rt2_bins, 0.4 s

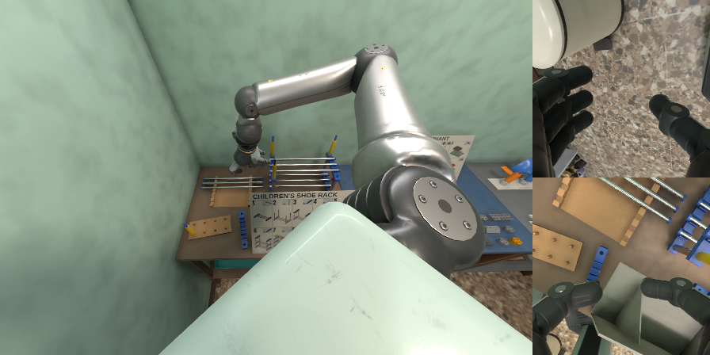R 510 -293 1085, 25 -3 -97, -10 -100 0, 30, tips 0 -24 129, 23 103 129, 0 23 131, -23 100 131. L -193 315 524, -33 25 -91, 50 -77 -39, 50, tips 0 34 145, 23 -33 147, 0 -33 147, -23 -33 147. Base. Head -41 52. Camera 109 -51 1616, 46 -41 -78, -66 -75 0

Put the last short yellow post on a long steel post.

0 144 209 113 132 154 112 195 128 128 128 128 128 128 128 128 128 128 128 128 128 128 128 128 128 128 154 128 128 128 128 128 128 128 128 128 128 128 128 128 128 128 128 128
